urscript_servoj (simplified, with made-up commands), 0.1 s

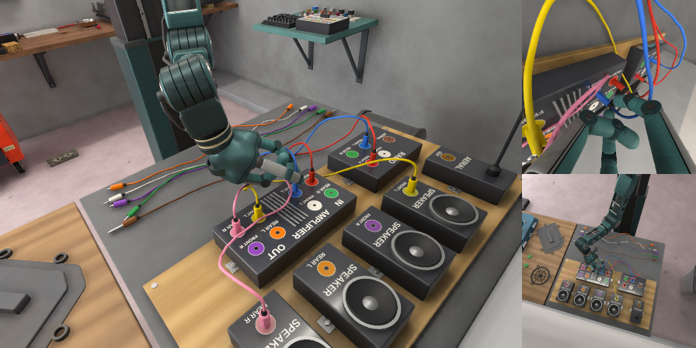R joints 30 15 88 14 -102 -86, 487 -67 92, 40 69 -60, 30 52 80, 25, tips 0 30 106, 14 8 152, -14 8 152. Torso joints 747. Base. Camera 791 -368 436, -63 48 -61, 65 76 -8
servoj([0.5161, 0.2648, 1.5321, 0.2381, -1.7889, -1.5092])
rq_move(212)
set_thumb([0.000, 0.030, 0.106])
set_index([0.014, 0.008, 0.152])
set_middle([-0.014, 0.008, 0.152])
set_torso([0.747])
set_base([0.000, 0.000, 0.0000])

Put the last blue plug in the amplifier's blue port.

servoj([0.5170, 0.2650, 1.5308, 0.2392, -1.7880, -1.5106])
rq_move(218)
set_thumb([0.000, 0.029, 0.106])
set_index([0.010, 0.005, 0.152])
set_middle([-0.010, 0.006, 0.152])
set_base([0.000, 0.000, -0.0001])
